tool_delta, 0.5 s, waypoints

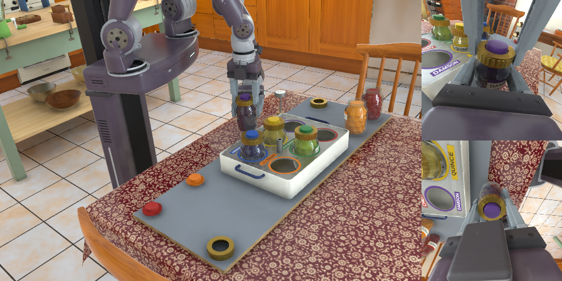R 59 519 1198, -2 100 0, -92 -2 40, 58. L 59 563 1196, -21 17 -96, -98 2 21, 68. Base. Camera 660, -5 48 88, 100 10 0

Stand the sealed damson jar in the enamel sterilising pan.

R500500500501499608489 L501500500500500498490 B500500500
